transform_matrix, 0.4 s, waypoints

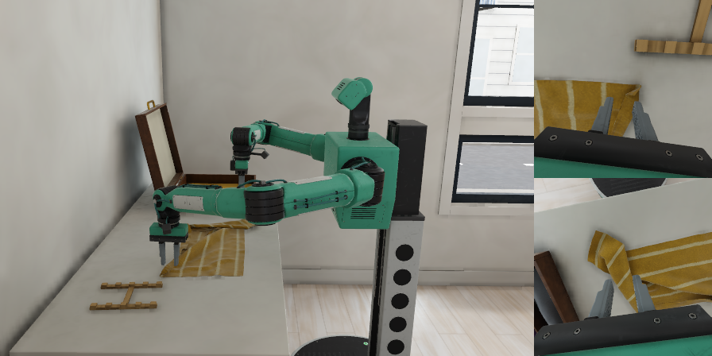R 472 -135 168, 1 1 -100, 0 100 1, 30. L 683 272 45, 1 0 -100, 100 -6 1, 30. Base. Camera 405 1667 686, -2 -97 -25, -100 1 2
right matrix: -1.000 0.000 0.007 0.472 0.000 1.000 0.013 -0.135 -0.007 0.013 -1.000 0.168; gripper: 0.030
left matrix: 0.063 0.998 0.011 0.683 0.998 -0.063 -0.003 0.272 -0.002 0.011 -1.000 0.045; gripper: 0.030
base: 0.000 0.000 0.000

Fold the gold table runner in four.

right matrix: -1.000 -0.001 0.003 0.469 -0.001 1.000 0.007 0.022 -0.003 0.007 -1.000 0.134
left matrix: 0.456 0.890 0.012 0.689 0.890 -0.456 -0.002 0.272 0.004 0.012 -1.000 0.070
